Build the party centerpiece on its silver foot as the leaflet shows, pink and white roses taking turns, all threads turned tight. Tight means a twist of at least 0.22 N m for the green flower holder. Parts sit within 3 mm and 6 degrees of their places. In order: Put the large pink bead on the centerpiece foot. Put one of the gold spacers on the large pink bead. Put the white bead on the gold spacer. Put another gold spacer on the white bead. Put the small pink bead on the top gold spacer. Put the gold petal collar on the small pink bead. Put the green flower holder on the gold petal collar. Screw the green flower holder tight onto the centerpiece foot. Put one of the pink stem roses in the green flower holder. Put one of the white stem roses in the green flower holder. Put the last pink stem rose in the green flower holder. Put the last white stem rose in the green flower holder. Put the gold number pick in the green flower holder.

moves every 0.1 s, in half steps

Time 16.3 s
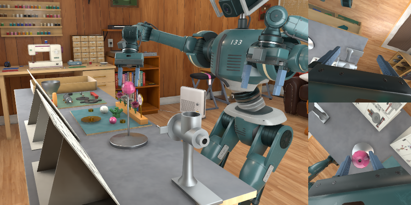C514 R472553540497592461400500508054e484502636 L576544470482598489551500414110e651520454

R500496500
R502496500
R502496498
R502500498
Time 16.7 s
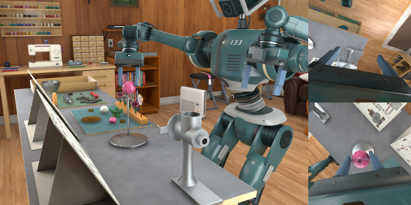C514 R472553540497592461400500508054e484502636 L576544470482598490551500414110e651520454

R500504500
R500508500
R500510500
hold
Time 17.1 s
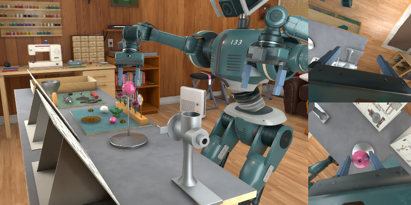C514 R472553540497592461400500508054e484502636 L576544470482598489551500414110e651520454

R500510500
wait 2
R500504500
R500496500
hold
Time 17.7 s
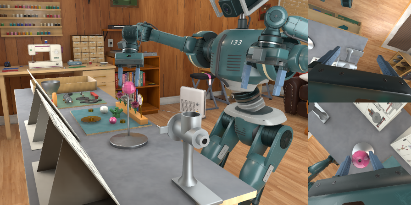C514 R472553540497592461400501508054e484502636 L576544470482598490551500414110e651520454

R502496498
R502500498
R500504498
R500508500
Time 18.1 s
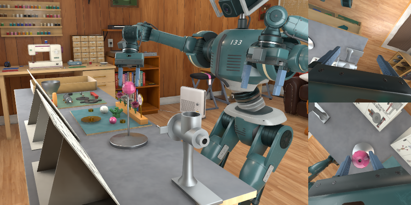C514 R473553540497592461400500508054e484502636 L576544470482598490551500414110e651520454

R500510500
hold
hold
R500504500
R500496500
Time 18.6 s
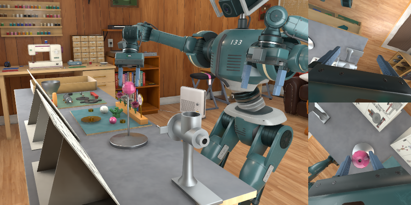C514 R473553540497592461400500508054e484502636 L576544470482598490551500414110e651520454

R496494501
R492496502
R492502502
R496504501
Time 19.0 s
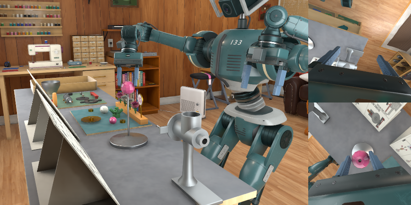C514 R471553540497592461400501508054e484502636 L576544470482598490551500414110e651520454

R498508500
R500510500
hold
R500512500
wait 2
R500504500
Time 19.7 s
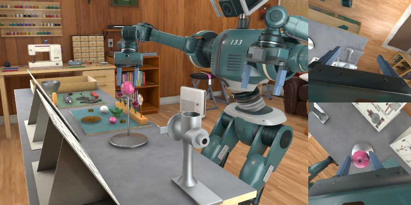C514 R471553540497592460400500508054e484503636 L576544470482598489551500414110e651520454

R502496500
R506496501
R512496500
R510500500
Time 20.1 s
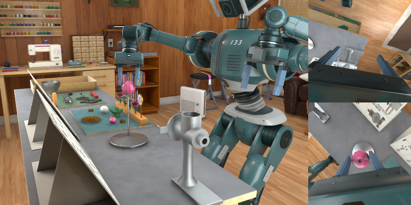C514 R473553540497592461400500508054e484502636 L576544470482598490551500414110e651520454

R504504499
R500508500e502496500
R500510500
R500510500
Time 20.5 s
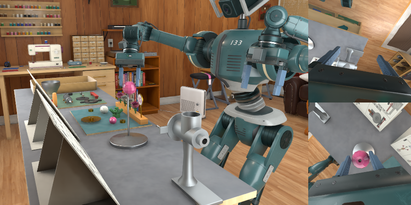C514 R473553540497592461400500508054e484502636 L576544470482598490551500414110e651520454

hold
hold
R500504500
R498496500
R493494504
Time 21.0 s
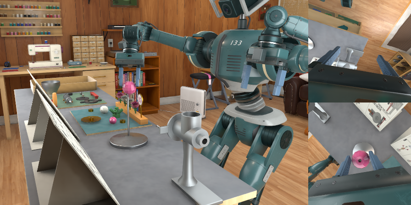C514 R473553540497592461400501508054e484502636 L576544470482598490551500414110e651520454

R487496505
R491500504
R496504501
R500508500
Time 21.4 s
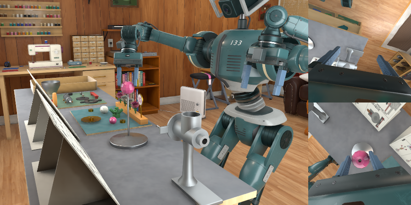C514 R471553541497592461400500508054e484502636 L576544470482598490551500414110e651520454

R500512500
hold
hold
hold
R500504500
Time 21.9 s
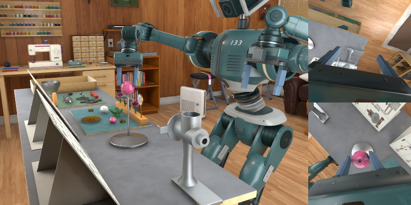C514 R471553541497592460400500508054e484502637 L576544470482598490551500414110e651520454

R500496500
R500496498
hold
R500500498
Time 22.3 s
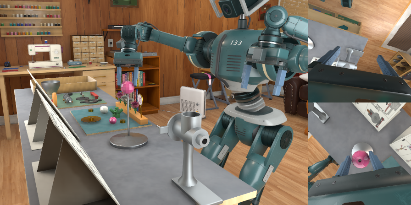C514 R471553540497592461400500508054e484502636 L576544470482598490551500414110e651520454

R498504498
R498508500
R500510500
hold
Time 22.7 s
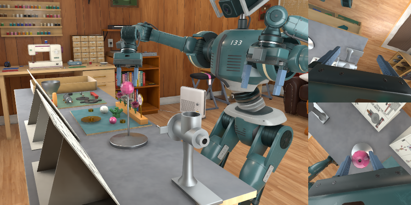C514 R471553540497592460400500508054e484502636 L576544470482598489551500414110e651520454

R500512500
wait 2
R500504500
R502496502
R510496500
R516496501
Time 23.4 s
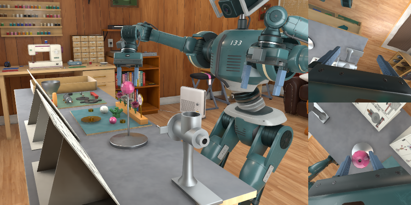C514 R472553540497592461400501508054e484502636 L576544470482598490551500414110e651520454

R513500501
R504504501
R500508500
R500510500
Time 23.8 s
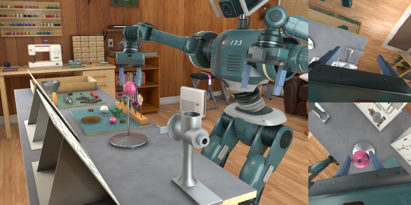C514 R473553540497592461400500508054e484502637 L576544470482598490551500414110e651520454

hold
hold
R500502500
R498496498
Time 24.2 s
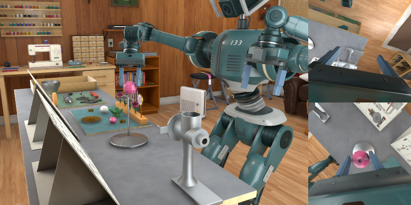C514 R473553540497592461400500508054e484502637 L576544470482598490551500414110e651520454

R493494497
R489496496
R491502498
R496506499
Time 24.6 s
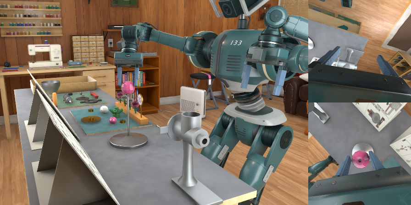C514 R472553540497592461400501508054e484502636 L576544470482598490551500414110e651520454

R500508500
R500510500
hold
R500512500
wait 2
R500504500
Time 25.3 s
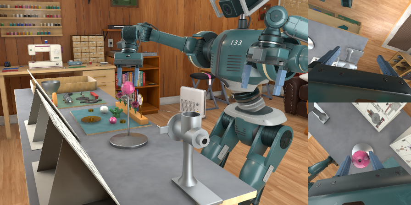C514 R472553540497592460400500508054e484503636 L576544470482598489551500414110e651520454

R500496500
R501496504
R499496506
R499500506
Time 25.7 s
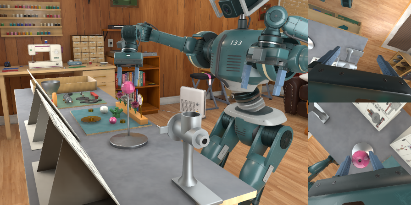C514 R472553540497592461400500508054e484503636 L576544470482598490551500414110e651520454

R498504502
R500508500
R500510500
R500512500
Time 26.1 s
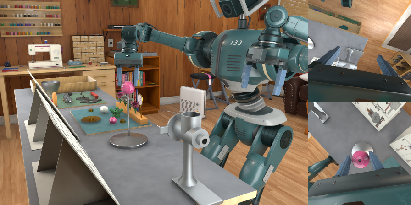C514 R471553541497592461400500508054e484503637 L576544470482598489551500414110e651520454

Re500498500
hold
hold
R500504500
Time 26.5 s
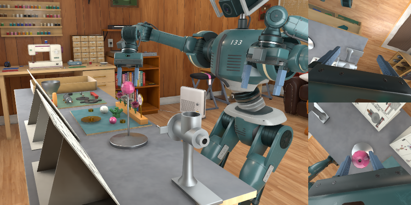C514 R471553541497592460400500508054e484502637 L576544470482598489551500414110e651520454

R500496500
R499496496
R498496492
R497500495
